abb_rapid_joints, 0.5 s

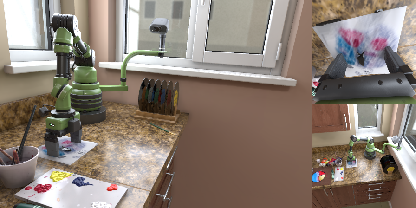R joints 22 60 108 -3 14 109, 278 -114 14, 0 0 -100, -70 71 0, 91. Camera 934 -152 332, -84 47 -26, 47 88 6
MoveAbsJ [22.4,60.0,108.1,-3.1,13.6,109.3], vmax, fine, tool0;
g_MoveTo 91.4;

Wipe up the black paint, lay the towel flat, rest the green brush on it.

MoveAbsJ [22.5,60.4,108.1,-3.8,13.2,110.1], vmax, fine, tool0;
